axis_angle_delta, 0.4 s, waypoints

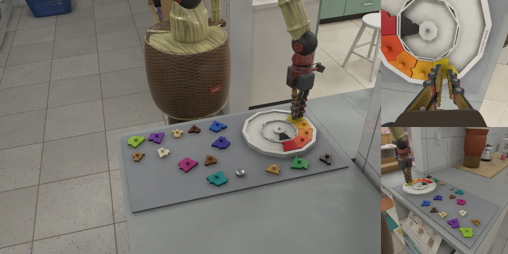R 577 85 54, 0 0 -100, -98 18 0, 10. Base. Camera 1355 -892 922, -67 44 -60, 58 81 -6

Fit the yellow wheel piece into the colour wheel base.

position: 0.0 0.0 -0.2; rotation: 0.16 -0.27 0.95 0.2; gripper: 2.4
base: 0.1 0.0 0.0
